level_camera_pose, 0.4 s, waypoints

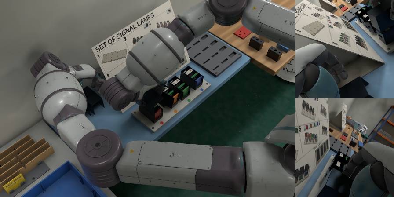R 7 1042 845, 18 96 21, 69 -27 67, 51, tips 22 21 153, 30 92 154, 6 92 155. L -236 1077 894, 2 100 3, -70 4 -71, 56, tips 21 -20 153, 30 -96 155, 5 -96 155. Base. Camera 1173, 0 78 62, 100 0 0
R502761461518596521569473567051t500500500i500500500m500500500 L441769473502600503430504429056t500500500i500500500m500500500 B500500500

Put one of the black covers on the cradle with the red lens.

R502762462517596520569474567036t501518497i500490498m500493498 L441769473502600503430504429055
